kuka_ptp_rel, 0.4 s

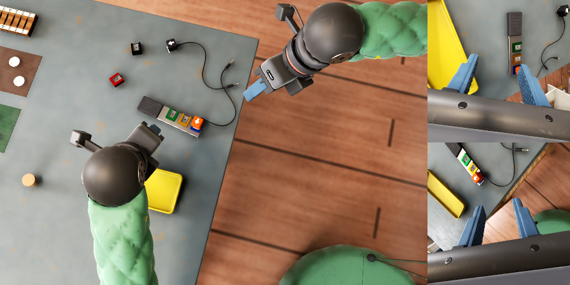R joints 35 36 -50 123 -130 85 -108, 644 -51 989, 24 37 -90, -9 -91 -40, 40. L joints 19 30 -23 115 -136 89 45, 718 177 952, 32 -35 -88, 8 -92 39, 58. Torso joints 829. Camera 462 222 1762, 20 -17 -96, -66 -75 0

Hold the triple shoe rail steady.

R: PTP_REL {A1 5.66, A2 -2.62, A3 -11.18, A4 -0.32, A5 -11.65, A6 2.12, A7 -13.45}
L: PTP_REL {A1 12.12, A2 -4.95, A3 -14.41, A4 -10.44, A5 -11.92, A6 9.79, A7 14.21}
